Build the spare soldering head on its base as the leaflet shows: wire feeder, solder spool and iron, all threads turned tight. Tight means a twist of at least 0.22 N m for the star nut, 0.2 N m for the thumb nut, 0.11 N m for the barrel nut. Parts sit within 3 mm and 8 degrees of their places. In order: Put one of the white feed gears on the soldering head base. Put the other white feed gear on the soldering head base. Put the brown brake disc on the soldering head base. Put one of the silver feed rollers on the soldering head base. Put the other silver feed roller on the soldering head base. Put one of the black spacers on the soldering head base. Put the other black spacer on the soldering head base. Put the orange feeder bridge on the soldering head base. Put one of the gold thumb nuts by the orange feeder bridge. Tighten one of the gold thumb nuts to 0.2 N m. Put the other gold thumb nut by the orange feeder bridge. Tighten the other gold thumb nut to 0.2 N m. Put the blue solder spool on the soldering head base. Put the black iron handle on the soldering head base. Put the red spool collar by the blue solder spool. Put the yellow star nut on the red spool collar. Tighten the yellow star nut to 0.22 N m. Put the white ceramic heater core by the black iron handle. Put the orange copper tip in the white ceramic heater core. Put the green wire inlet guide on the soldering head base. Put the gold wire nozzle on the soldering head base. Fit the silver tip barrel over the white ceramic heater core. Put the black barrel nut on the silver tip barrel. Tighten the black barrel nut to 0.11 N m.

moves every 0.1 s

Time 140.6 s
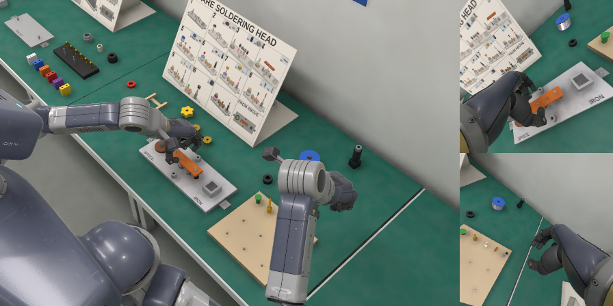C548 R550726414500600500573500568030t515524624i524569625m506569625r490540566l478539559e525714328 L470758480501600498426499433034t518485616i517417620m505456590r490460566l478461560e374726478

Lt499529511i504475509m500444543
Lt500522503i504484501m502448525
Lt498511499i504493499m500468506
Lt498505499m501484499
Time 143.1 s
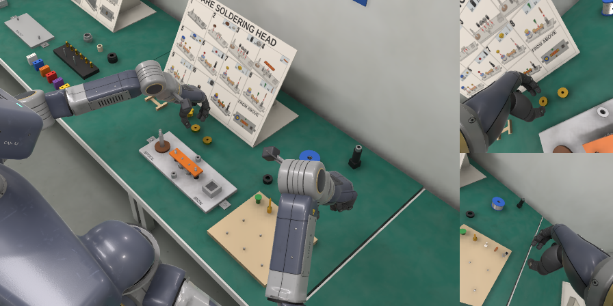C548 R550726414500600500573500568030t515524624i524569625m506569625r490540566l478539559e525714328 L474762517500600499427500432033t515478625i524430625m507430625r490460565l479461559e379720480

L499506505
L499503501
L499500500501499500500
hold
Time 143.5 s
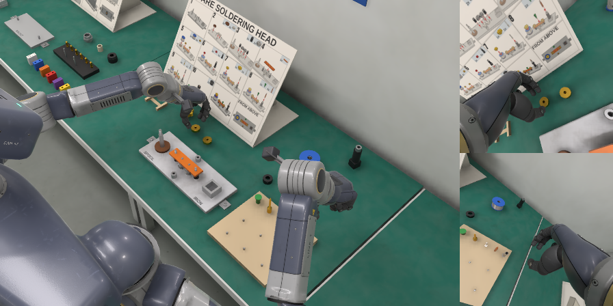C548 R550726414500600500573500568030t515524624i524569625m506569625r490540566l478539559e525714328 L474764519500600500427500431032t515477624i524429625m506429625r490460566l479461560e379721480

hold
L498505498
L498510497
L498512498500501500500
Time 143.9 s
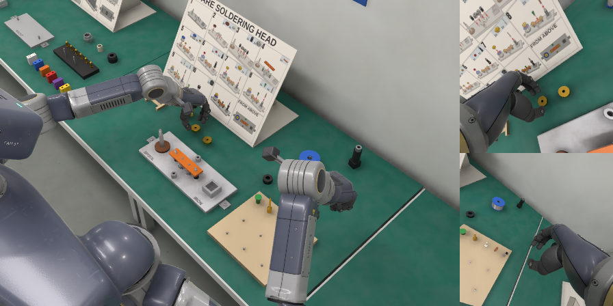C548 R550726414500600500573500568030t515524624i524569625m506569625r490540566l478539559e525714328 L474766518500600500427500431032t515477624i524429625m506429625r490460566l479461560e379722479

L498511499
L499506500
hold
hold
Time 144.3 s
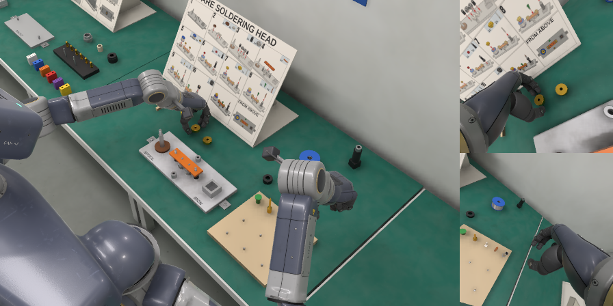C548 R550726414500600500573500568030t515524624i524569625m506569625r490540566l478539559e525714328 L474770518500600500427500432032t515477624i524429625m506429625r490460566l479461560e379724478

hold
Lt500495500i500505500m500505500
hold
Li500505500m500505500
Lt500496500i500505500m500505500
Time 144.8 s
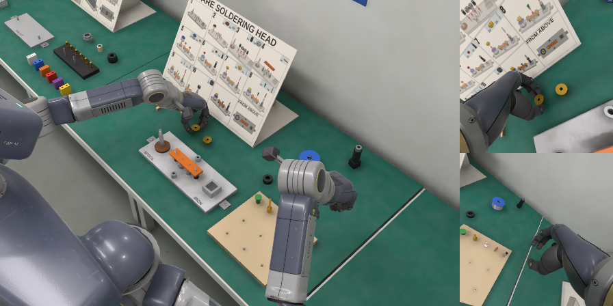C548 R550726414500600500573500568030t515524624i524569625m506569625r490540566l478539559e525714328 L474770518500600500427500432023t515472624i524434625m506434625r490460566l479461560e379724478

Lt500496500i500505500m500505500
Lt500501500i500503500m500505500
Li500500499m500505500
L498500499t500494499i499504499m500502499r500500499l500500499
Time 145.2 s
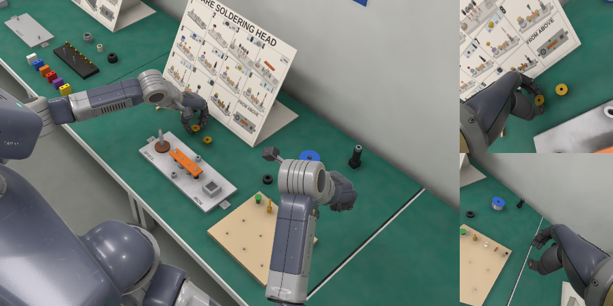C548 R550726414500600500573500568030t515524624i524569625m506569625r490540566l478539559e525714328 L474769518500600500427500432021t515474625i524436625m506439626r490460566l479461560e379724478

Lt501486497i499505499m500502498r500500497l500500498
Li499506499m500502498l501500497
Lt501489497m500503498r500500497l501499497
Lm500504498r500500497
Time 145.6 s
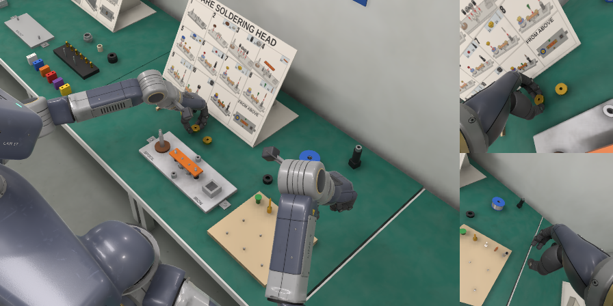C548 R550726414500600500573500568030t515524624i524569625m506569625r490540566l478539559e525714328 L474770518500600500427500432018t515471624i524436626m506437625r490460563l479461557e379724478

Lr500500497l501499497
Lr500500497
hold
L499496499500499499500r500499497l500500498
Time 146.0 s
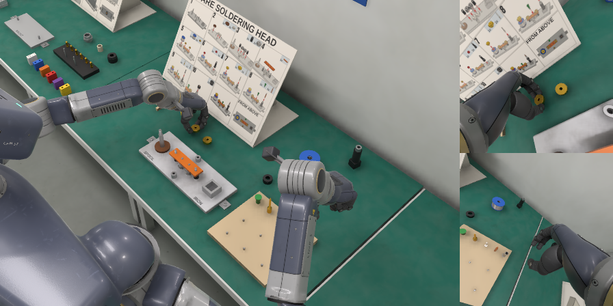C548 R550726414500600500573500568030t515524624i524569625m506569625r490540566l478539559e525714328 L474769518500600500427500432018t515471624i524437626m506438625r490460560l479460554e379724478

L499489499500498499500
L498485496500493500500
L496484491500485500500i499507498m500504499r500499498l500499498e503492503
L494485487500478500500
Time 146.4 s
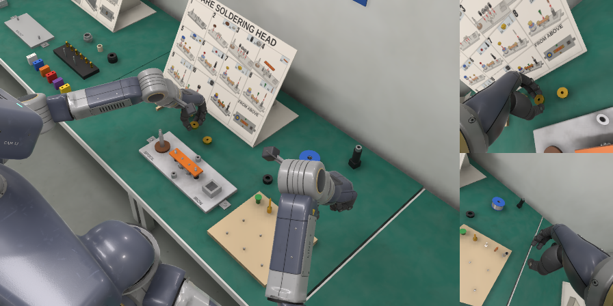C548 R550726414500600500573500568030t515524624i524569625m506569625r490540566l478539559e525714328 L473763515501600500439500420018t515471624i524437626m506437625r490459557l479459552e379722479

L493488485500473500500
L494490483500471500500t501488497i499508498m499505498r499499499l500499499
L493491482500471501500t501487496i499508497m499506498
L493492482500470501500t502486496i499509497r499498499e523495496
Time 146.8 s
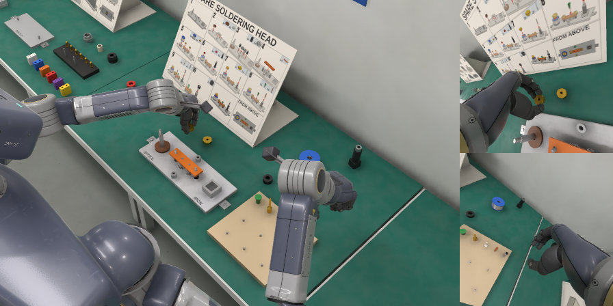C548 R550726414500600500573500568030t515524624i524569625m506569625r490540566l478539559e525714328 L470759508501600500479501402018t515470624i524437625m506438625r490458556l478458551e385721478

L493493483500470500500e525495495
L492494483500470500500r500499500e526496493
L492494483499470501500
L493494482499470501500
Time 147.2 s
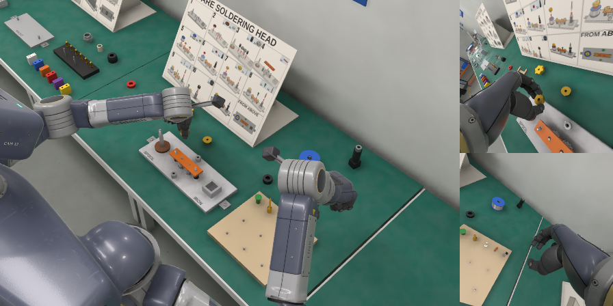C548 R550726414500600500573500568030t515524624i524569625m506569625r490540566l478539559e525714328 L468756501501600500525500403017t515470624i525437625m506438625r490457556l478458551e395720476

L493494482500470501500
L493495483500472501500e521482496
L494496484499474500500e516459505
L493495486499474500500e515449505
